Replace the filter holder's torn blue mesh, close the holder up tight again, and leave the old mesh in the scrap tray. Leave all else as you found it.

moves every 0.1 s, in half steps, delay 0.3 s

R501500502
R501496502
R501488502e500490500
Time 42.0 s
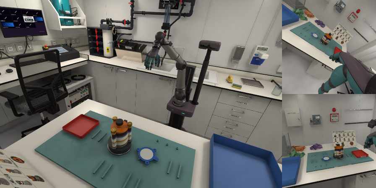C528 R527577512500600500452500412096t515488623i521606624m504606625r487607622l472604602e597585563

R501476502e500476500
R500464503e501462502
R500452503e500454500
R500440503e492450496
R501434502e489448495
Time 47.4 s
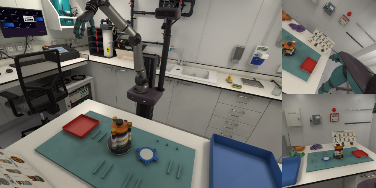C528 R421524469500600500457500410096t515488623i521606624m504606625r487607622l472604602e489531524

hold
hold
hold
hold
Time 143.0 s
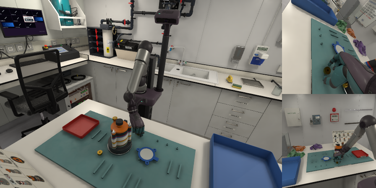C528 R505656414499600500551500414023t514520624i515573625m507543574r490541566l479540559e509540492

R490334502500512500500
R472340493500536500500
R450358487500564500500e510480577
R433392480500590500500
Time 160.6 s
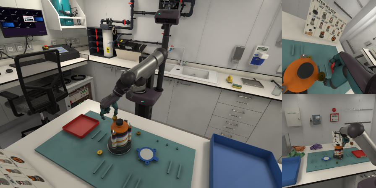C528 R462619401500600500410500457028t511516624i515574625m507543574r490541566l479540559e534550488

R535498474t503498500
R546498491t499498500e528512500
R546498508t498498500
R539498524
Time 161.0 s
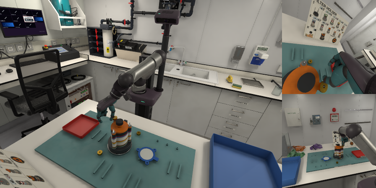C528 R461619395500600500410500457022t516522624i515574625m507543574r490541566l479540559e532553483

R529498536
R514498544
R498498546
R479500536
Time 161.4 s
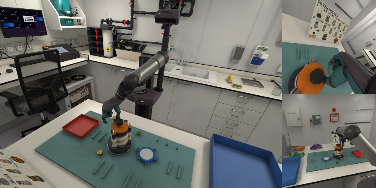C528 R468619394500600500410500457024t515520624i515574625m507543574r490541566l479540559e537553484

R462500525
R454498509
R452498499
R458498486t501504500
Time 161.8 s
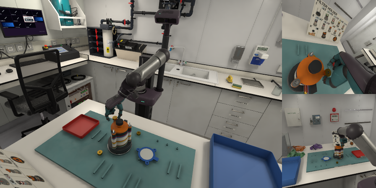C528 R469619401500600500410500457024t515520624i515574625m507543574r490541566l479540559e539550489

R469498473t504506500
R484500463t505505500
R499500458t505503500
R520500463t505500500
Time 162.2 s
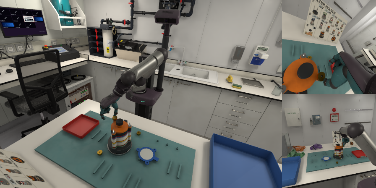C528 R462618401500600500410500457028t511516624i515574625m507543574r490541566l479540559e535550487

R535498474
R544498492t499498500
R546498508
R540498526t498498500
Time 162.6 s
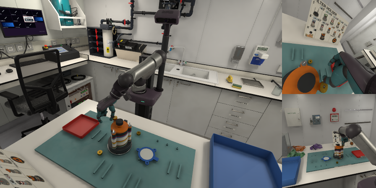C528 R461619395500600500410500457022t516522624i515574625m507543574r490541566l479540559e533553482

R530498536
R514498544
R497498544
R477498536
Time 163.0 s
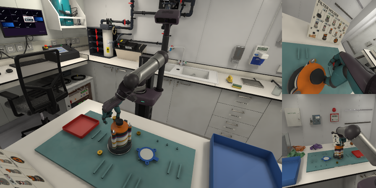C528 R468619394500600500410500457024t516520624i515574625m507543574r490541566l479540559e537553484

R462498525
R455498511
R452500499
R460498485t501505500
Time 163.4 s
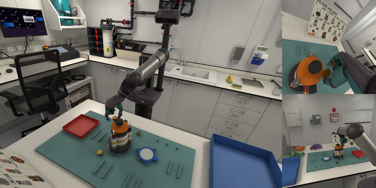C528 R469619401500600500410500457025t515519624i515574625m507543574r490541566l479540559e538550490

R469500473t503506500
R484498463t505506500e490524463
R499500458
R520500463t505500500
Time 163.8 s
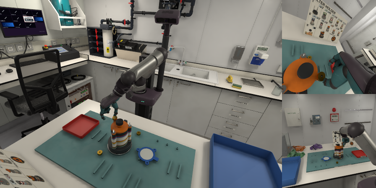C528 R462619401500600500410500457028t511516624i515574625m507543574r490541566l479540559e534549488

R535498474t502498500
R544498492t499498500
R546498508t498498500
R539498524
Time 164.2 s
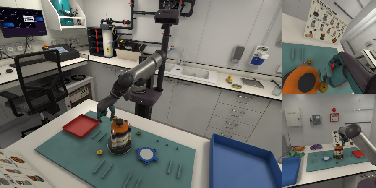C528 R461619395500600500410500457022t516522624i515574625m507543574r490541566l479540559e533553482

R529498536
R514498544
R502498544
R496500534
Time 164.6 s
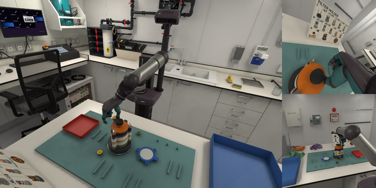C528 R468619394500600500410500457024t515520624i515574625m507543574r490541566l479540559e537553484

hold
hold
hold
hold
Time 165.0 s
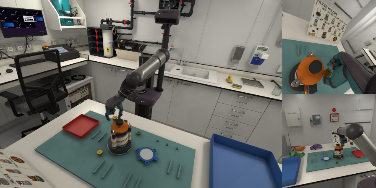C528 R470619401500600500410500457024t515520624i515574625m507543574r490541566l479540559e539551490

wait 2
R501496504500524500500t500503500i500497500r500500499
R504496505500548500500t500510499i501490499m500500498r500500498l500500499
R506498504500568500500t500504500i500496500m499500500r500499500l500499500
R506498504500570500500t501516497i502485497m500500498r500500498l500500499
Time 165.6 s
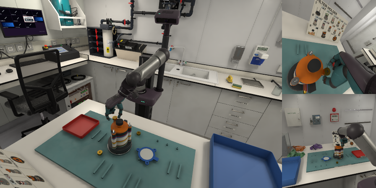C528 R469619401500600500410500457024t515520624i515574625m507543574r490541566l479540559e539550490

R504498505500552500500t503528490i504473490m500500497r500500497l500500497
R501498504500530500500t505542480i507460479l501500497
R500498504t505542477i507460476m500500497r500500497l501501498
Rt506542477i508458475m500500497r500500497l501501498
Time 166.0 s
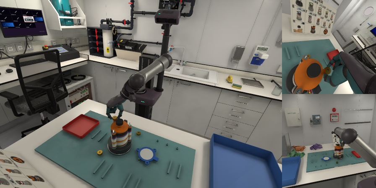C528 R470618401500600500400500491010t515529623i516565624m506543573r490540565l479539558e543558484

Rt506543476m500500497l500501498
Rm500500497r500500497l500500498
Rm500500497l500500498
Rt506541477i508459476m500500497r500501497l500501498
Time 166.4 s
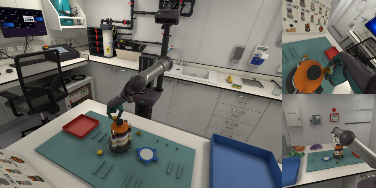C528 R471618402500600500400500500008t515531623i516564624m507544568r490540561l479540555e544561481

Rt506540478i508459477m500500497l500501498
R500498504500494500500
R497498503500462500500t506539479i508460478m500501499r500501499l500501499
R497498503500424500500
